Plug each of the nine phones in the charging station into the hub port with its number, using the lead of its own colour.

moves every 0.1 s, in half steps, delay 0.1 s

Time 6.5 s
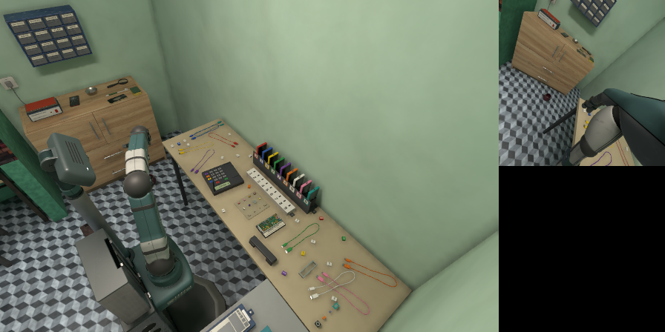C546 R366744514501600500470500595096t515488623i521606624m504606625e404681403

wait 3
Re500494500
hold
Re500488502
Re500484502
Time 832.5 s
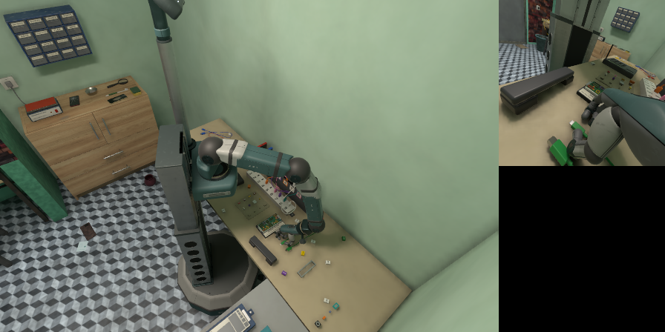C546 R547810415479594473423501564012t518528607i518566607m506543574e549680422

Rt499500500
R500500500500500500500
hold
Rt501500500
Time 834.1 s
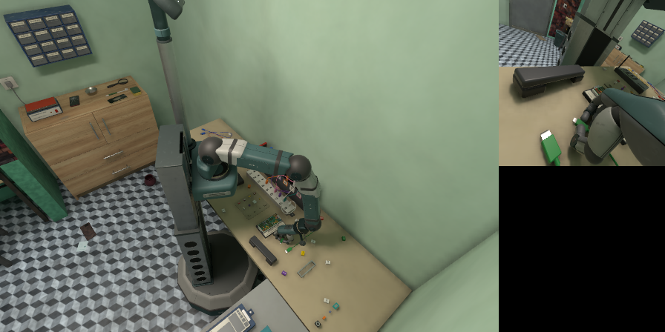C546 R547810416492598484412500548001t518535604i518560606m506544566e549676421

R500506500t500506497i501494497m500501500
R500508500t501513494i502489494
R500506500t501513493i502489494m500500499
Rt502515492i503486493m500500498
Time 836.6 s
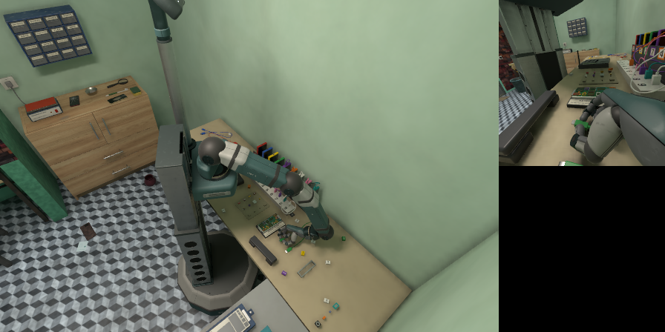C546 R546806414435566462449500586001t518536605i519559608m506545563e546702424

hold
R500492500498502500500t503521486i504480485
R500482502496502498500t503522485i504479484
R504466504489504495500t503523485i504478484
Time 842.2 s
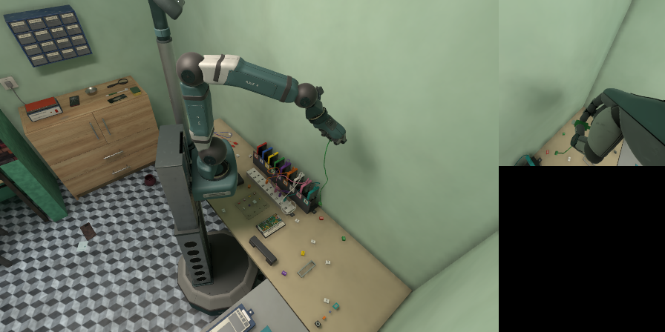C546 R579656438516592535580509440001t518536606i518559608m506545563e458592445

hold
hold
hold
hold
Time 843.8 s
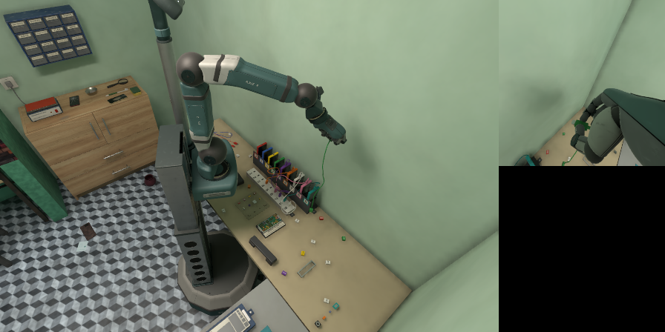C546 R579656438516592535580509440001t518536606i518559608m506545563e458592445

hold
hold
hold
hold
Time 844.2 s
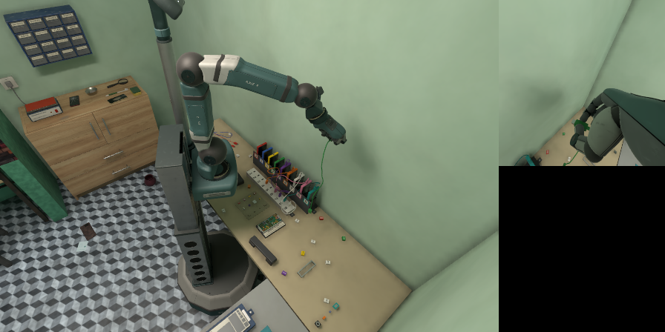C546 R579656438516592535580509440001t519536607i518559608m506545563e458592445

hold
hold
hold
hold
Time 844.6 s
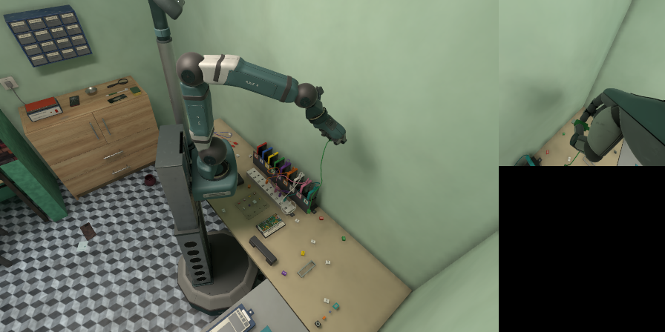C546 R579656438516592535580509440001t519536607i518559608m506545563e458592445

hold
hold
hold
hold
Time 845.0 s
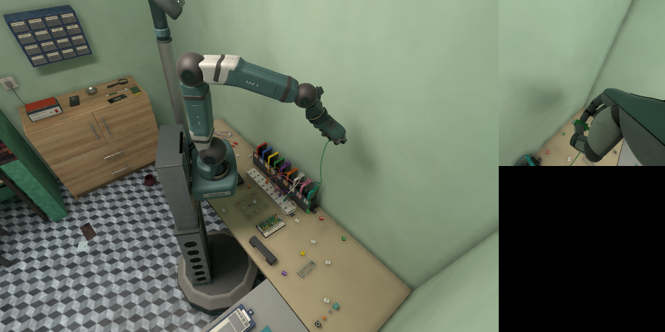C546 R579656438516592535580509440001t519536607i518559608m506545563e458592445

hold
hold
hold
Rt501523484
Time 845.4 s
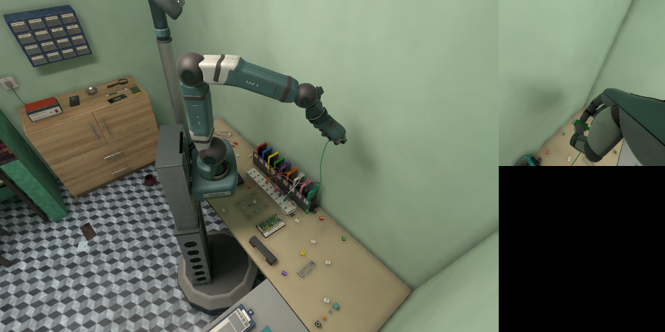C546 R579656438516592535580509440001t519536607i518559608m506545563e458592445

hold
hold
hold
hold
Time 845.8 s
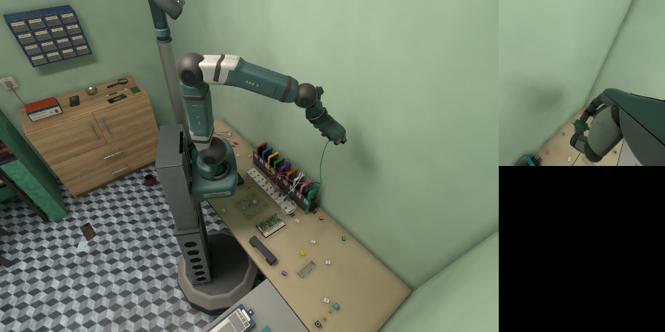C546 R579656438516592535580509440001t519536607i518559608m506545563e458592445

hold
hold
hold
hold
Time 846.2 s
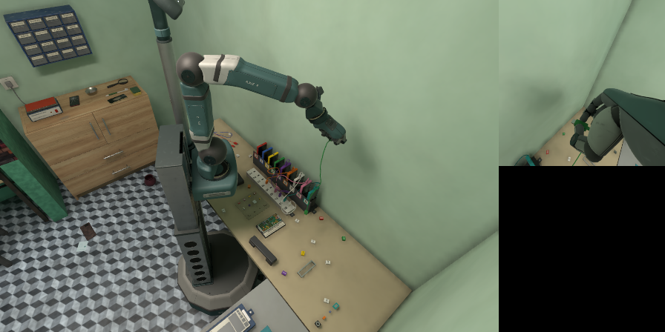C546 R579656438516592535580509440001t519536607i518559608m506545563e458592445

hold
hold
hold
hold
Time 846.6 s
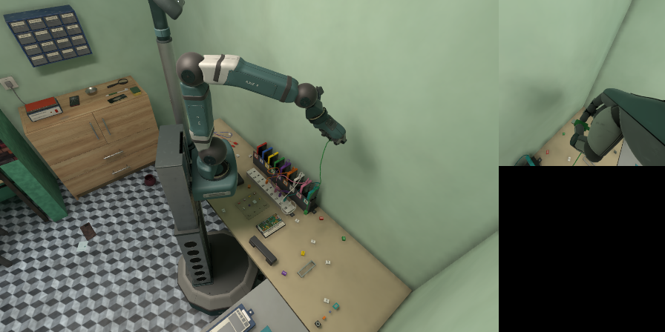C546 R579656438516592535580509440001t519536607i518559608m506545563e458592445

hold
R500498498
R498496496
R498494496498498502500
R498494496
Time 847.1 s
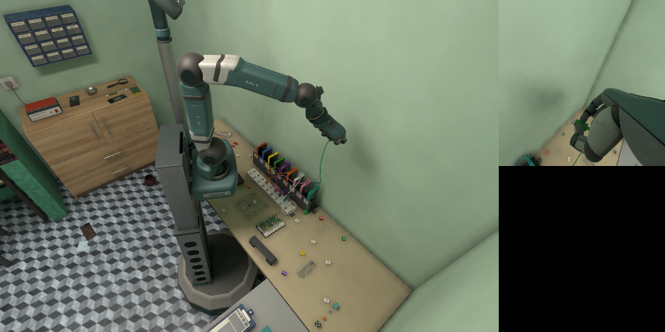C546 R578655437516592535580509440001t519536607i518559608m506545563e458592445

R498494496
R498494496498500502500
R498494496498498502500
R498494496
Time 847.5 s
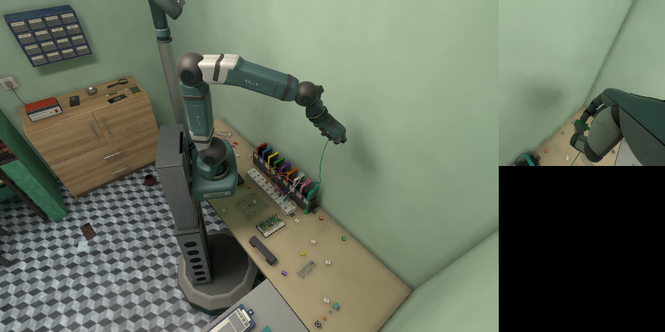C546 R578654437514593534580510441001t519536607i518559608m506545563e458592445

R498494496498500502500
R498494496
R500494498498498502500
R498494498
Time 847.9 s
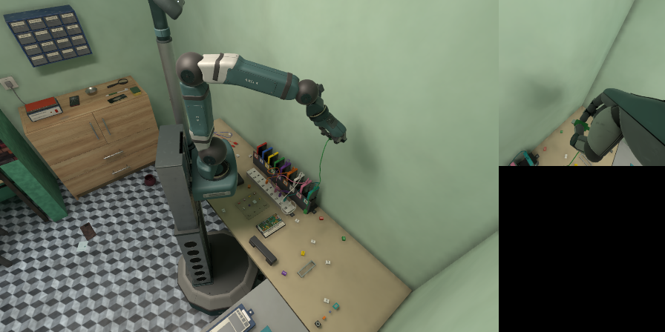C546 R577653436513593534580510441001t519536607i518559608m506545563e458592446

R498496496
R498494496498500502500
R498494496
R500496496498498502500
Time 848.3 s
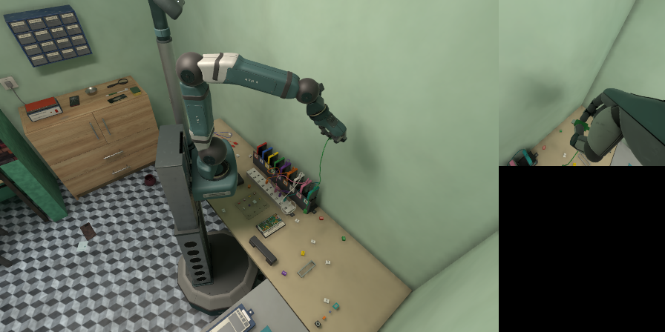C546 R577652436511594533581511442001t519536607i518559608m506545563e458592446

hold
hold
hold
hold
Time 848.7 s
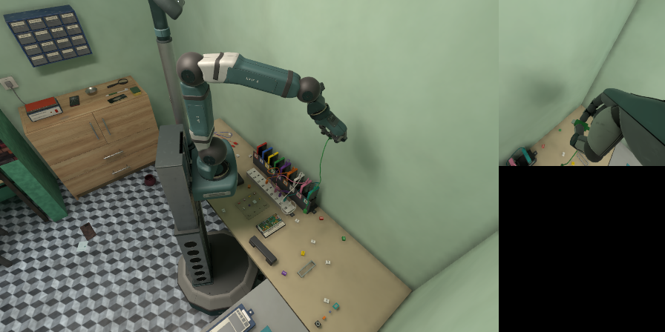C546 R577651435510594532581511443001t519536607i518559608m506545563e459592446

hold
hold
hold
hold
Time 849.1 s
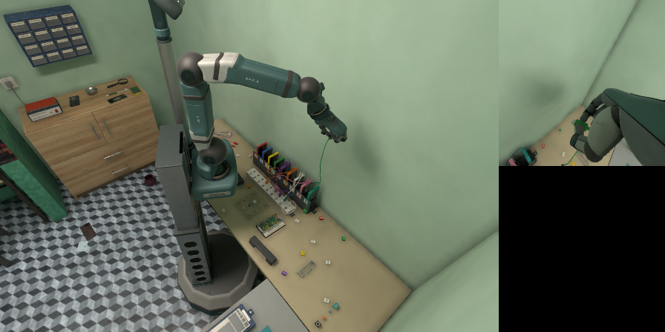C546 R577651435510594532581511443001t519536607i518559608m506545563e459592446

hold
hold
Rt500523484
B498500497
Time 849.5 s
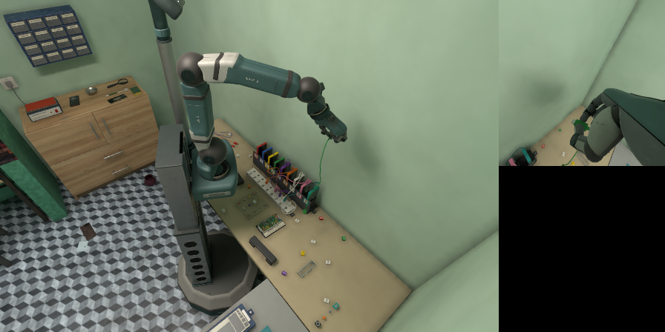C546 R577651435510594532581511443001t519536607i518559608m506545563e459592446

B493500489
R498498500 B485500479
R496498498 B477501468
B470501458
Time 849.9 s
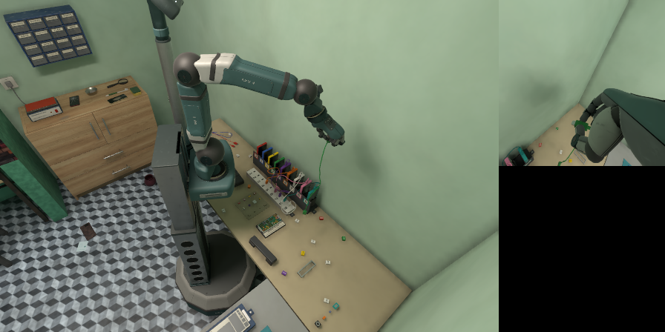C546 R572651429511594532579511439001t517537607i518559608m506545563e456592445

R496498498 B464502450
R498498498500502500500 B458502443
B454503436
B450503430
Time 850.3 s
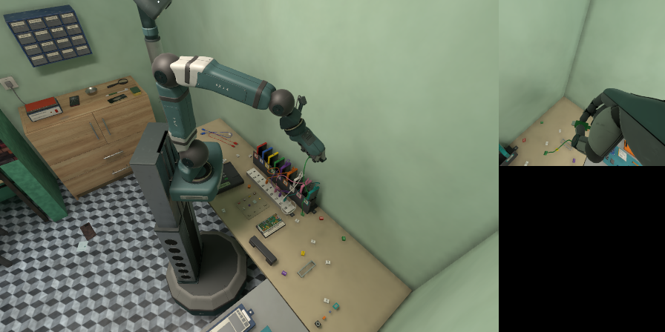C546 R552651408516594530567511427001t517537607i518559608m506545563e441592443

B447504426
B444504424
R498500500 B443504422
B443504422
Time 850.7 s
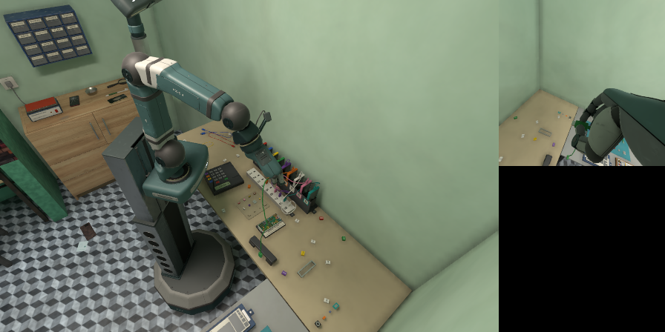C546 R518651385523594525549511413001t517537607i518559608m506545563e418592444

B445504423
B447504427
B450504431
B454503437
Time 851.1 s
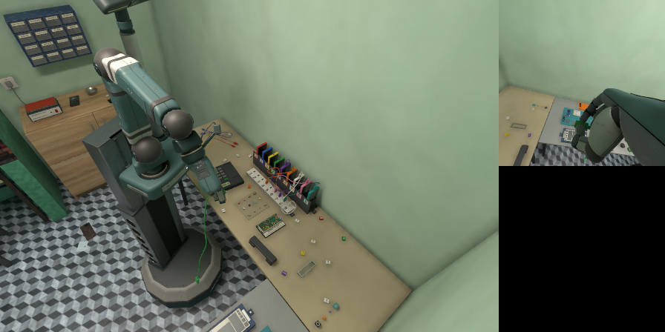C546 R478651370528594519527511404001t517537607i518559608m506545563e395592451

B459503444
R502500500 B464502451
B471502460
B478502470
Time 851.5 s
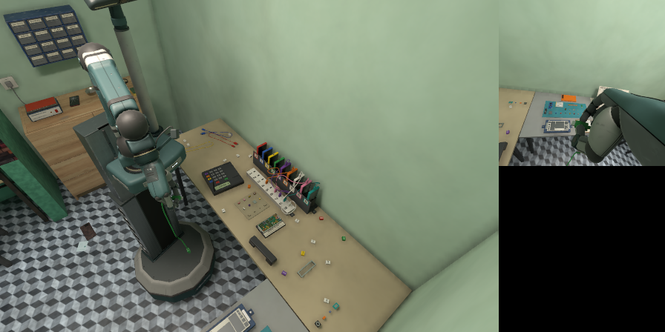C546 R449651366531594514511511401001t517537607i518559608m506545563e379592460

R504500500 B485501480
B492501491
B497501499
B498501507
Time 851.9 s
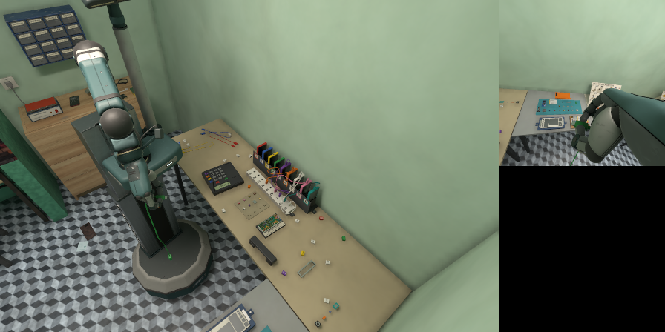C546 R440651366532594513506511401001t517537607i518559608m506545563e374592464

B495501517
R498500502500500500500 B491501527
B488501537
R500500502 B486500547
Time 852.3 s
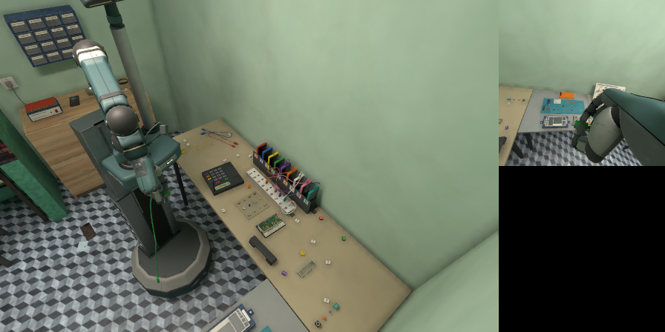C546 R444651372531594515512511401001t517537607i518559608m506545563e372592466

R502500500 B483500556
B481500563
B479499570
R498498502 B477499577
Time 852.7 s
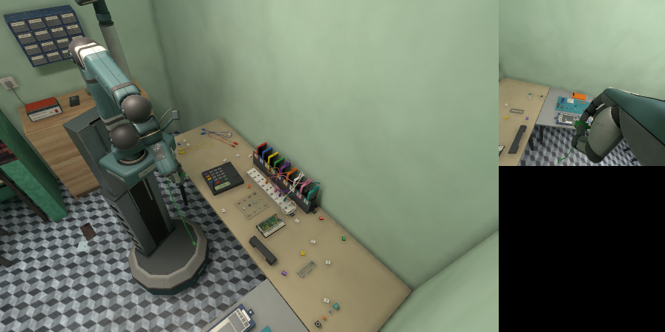C546 R452651390528594519527511404001t517537607i518559608m506545563e367592471

B475499581
R500500500500498500500 B474498586
B474498590
R500500500500500500500 B473498590
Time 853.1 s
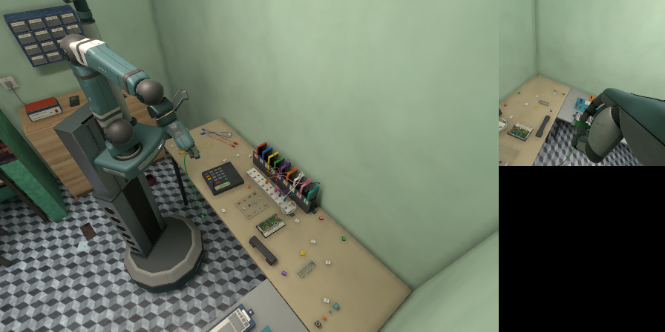C546 R459651422522594526552511415001t517537607i518559608m506545563e355592478

B473498588
B473498587
B474498586
B475498582
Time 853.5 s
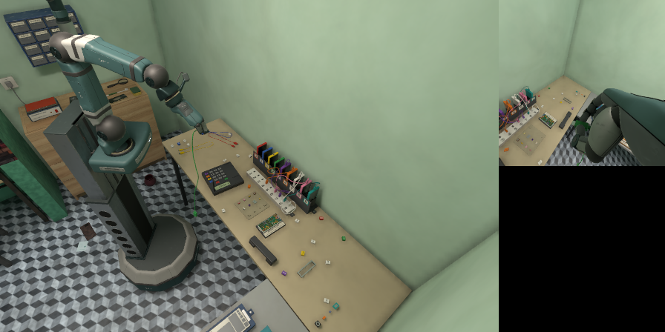C546 R458651449516594530568511428001t517537607i518559608m506545563e346592481

B477498577
B478498571
R500500498 B480498563
B483498555
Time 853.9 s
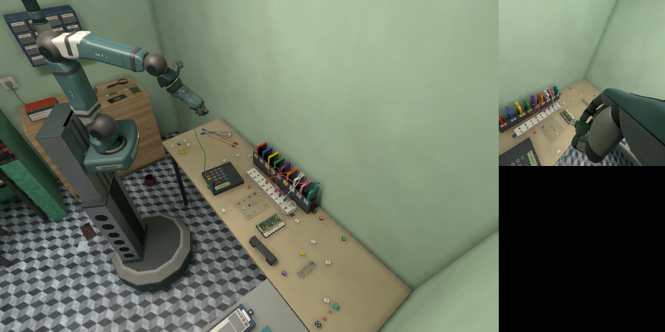C546 R452651475509594533582511444001t517537607i518559608m506545563e335592482

B486498546
B488498537
R502500500 B490499527
B493499518
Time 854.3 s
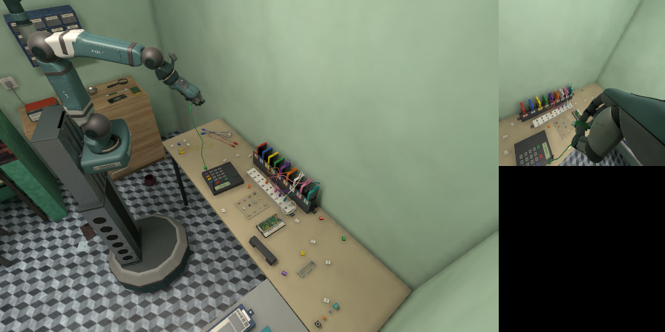C546 R445651491505594534589511456001t517537607i518559608m506545563e327592481

R502500498 B497499509
B503499504
Rt503522485 B514499507
B527499515
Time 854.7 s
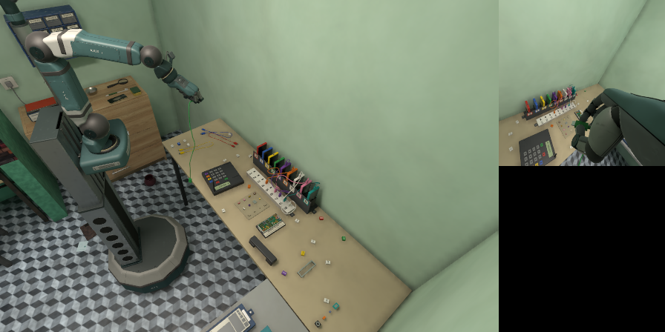C546 R445651493504594534590511458001t517537607i518559608m506545563e327592481

B539500524
B549500531
B556501535
R500500502 B561501538
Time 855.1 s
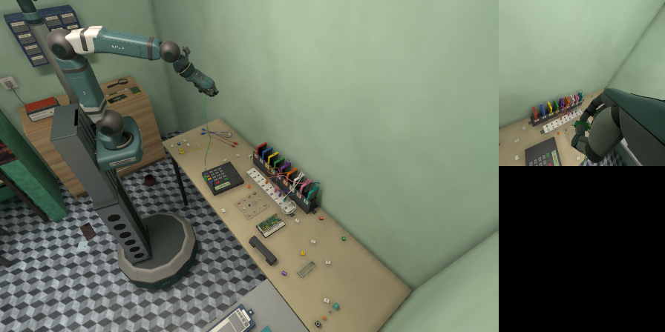C546 R461651508502594534593511464001t517537607i518559608m506545563e341592487

R500500502 B562502539
B560502538
B556501535
B549501529
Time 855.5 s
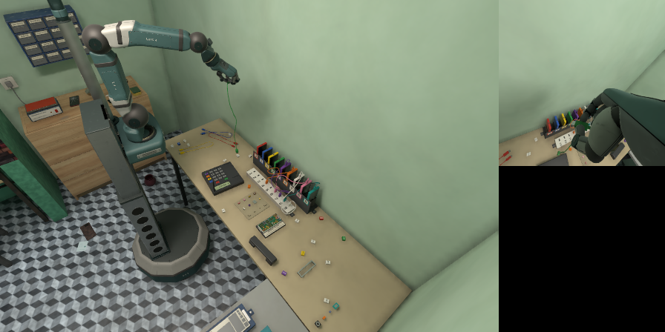C546 R481651534498594534596511475001t517537607i518559608m506545563e364592499

B539501525
B527501518
R496498496 B514500509
R495498494
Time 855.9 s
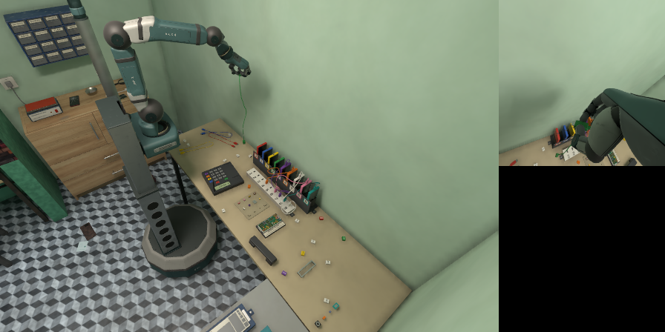C546 R492651549495594533598512481001t517537607i518559608m506545563e379592509

hold
hold
hold
hold
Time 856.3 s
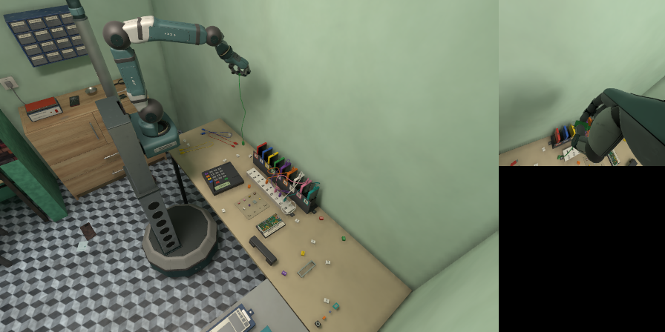C546 R491651549496594534598511481001t517537607i518559608m506545563e380592509

hold
hold
hold
hold
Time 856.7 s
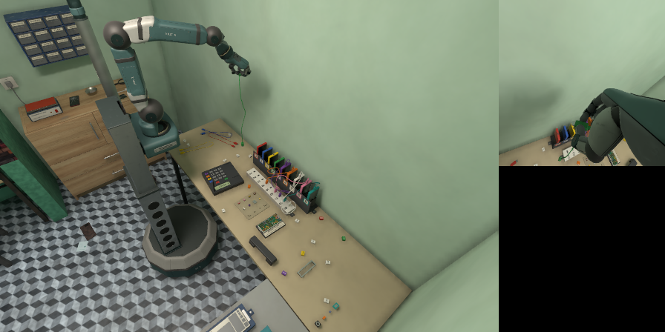C546 R491651549496594534598511481001t517537607i518559608m506545563e380592509

hold
hold
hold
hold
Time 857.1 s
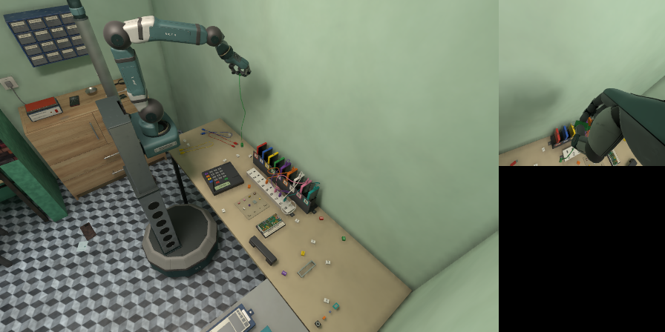C546 R491651549496594534598511481001t517537607i518559608m506545563e380592509

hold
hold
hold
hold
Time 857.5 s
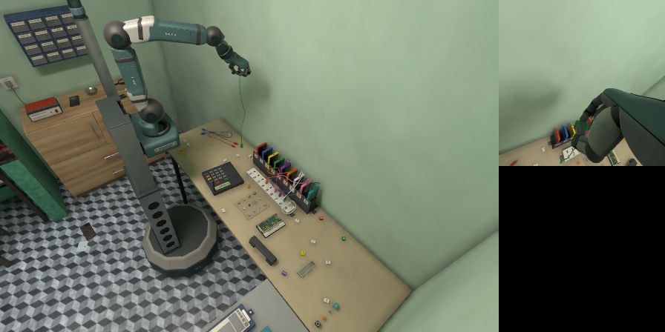C546 R491651549496594534598511481001t517537607i518559608m506545563e380592509

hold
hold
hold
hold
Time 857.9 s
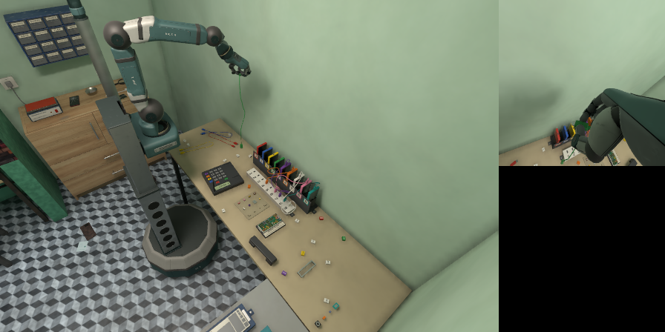C546 R491651549496594534598511481001t517537607i518559608m506545563e380592509

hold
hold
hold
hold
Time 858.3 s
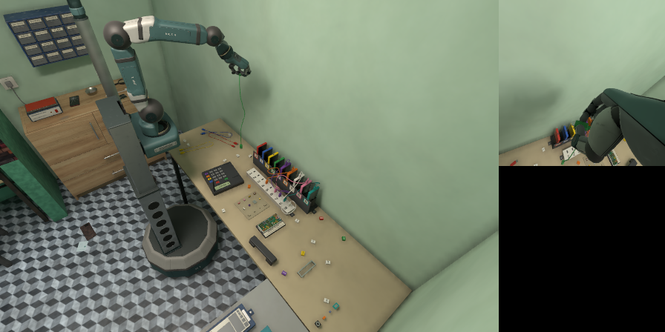C546 R491651549496594534598511481001t517537607i518559608m506545563e380592509

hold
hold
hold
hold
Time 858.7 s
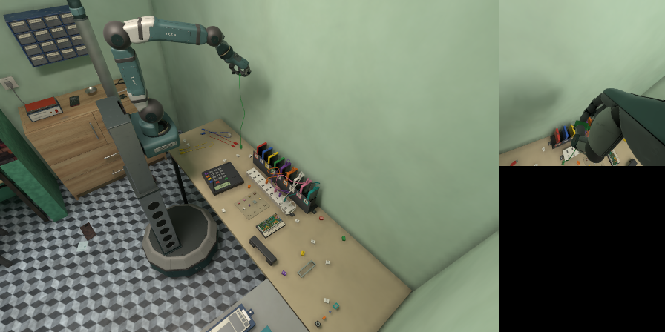C546 R491651549496594534598511481001t517537607i518559608m506545563e380592509

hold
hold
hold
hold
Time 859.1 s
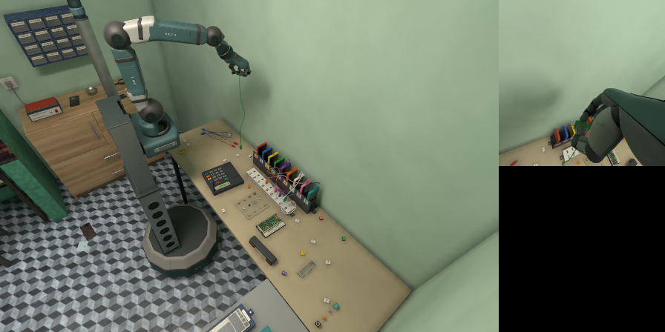C546 R491651549496594534598511481001t517537607i518559608m506545563e380592509

Rt504523485
hold
hold
hold
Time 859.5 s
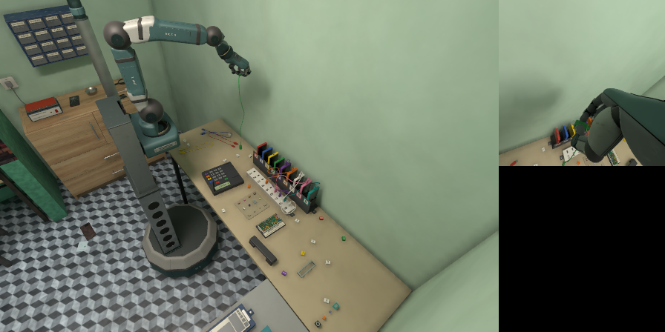C546 R491651549496594534598511481001t518536607i518559608m506545563e380592509

hold
hold
hold
hold
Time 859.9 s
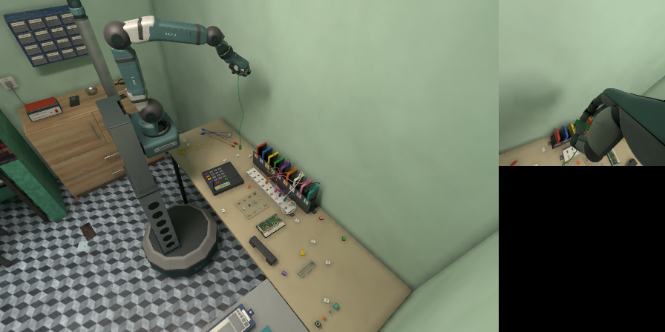C546 R491651549496594534598511481001t519536607i518559608m506545563e380592509

hold
hold
hold
hold
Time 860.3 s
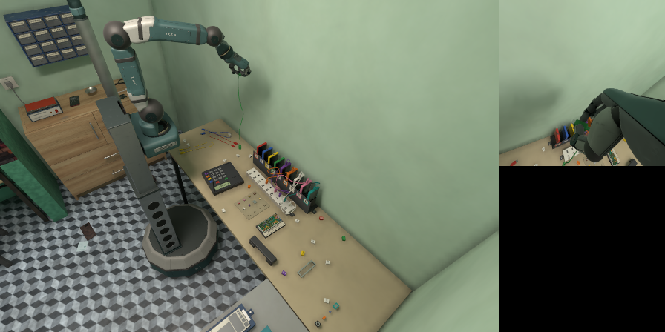C546 R491651549496594534598511481001t519536607i518559608m506545563e380592509

hold
R494522517496488498500
R485546534490476497500
R481562544488468497500
